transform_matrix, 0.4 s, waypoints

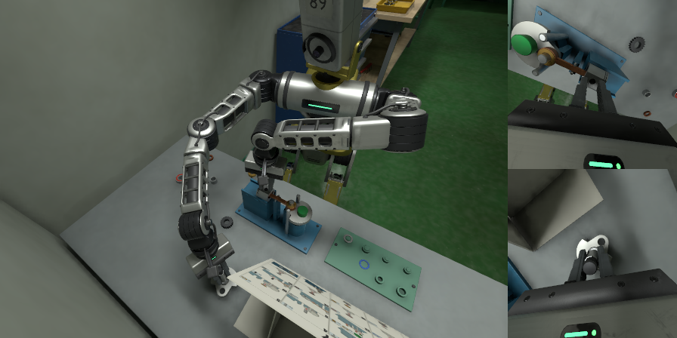R 633 -126 68, 17 29 -94, 86 -51 0, 20. L 365 -93 174, -1 -2 -100, 5 -100 1, 19. Base. Camera 786 74 764, -60 -29 -75, -38 92 -5
right matrix: 0.477 0.862 0.169 0.633 0.812 -0.506 0.289 -0.126 0.335 -0.001 -0.942 0.068; gripper: 0.020
left matrix: 0.999 0.050 -0.007 0.365 0.050 -0.999 -0.015 -0.093 -0.008 0.015 -1.000 0.174; gripper: 0.019
base: 0.000 0.000 0.000

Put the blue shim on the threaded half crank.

right matrix: 0.587 0.781 0.212 0.616 0.734 -0.625 0.266 -0.113 0.340 0.000 -0.940 0.162; gripper: 0.000
left matrix: 0.998 0.067 -0.007 0.374 0.067 -0.998 -0.014 -0.037 -0.008 0.014 -1.000 0.183
